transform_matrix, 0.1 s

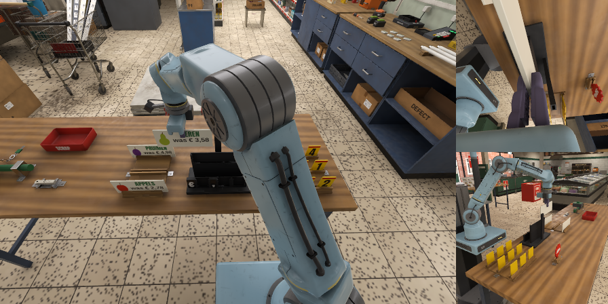R 508 318 1100, 0 0 -100, 100 0 0, 4. Camera 20 183 1519, 69 -2 -73, -2 -100 0
matrix: 0.003 1.000 0.004 0.508 1.000 -0.003 0.005 0.318 0.005 0.004 -1.000 1.100; gripper: 0.004

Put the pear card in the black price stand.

matrix: 0.005 1.000 0.000 0.500 1.000 -0.005 0.001 0.268 0.001 0.000 -1.000 1.107; gripper: 0.000
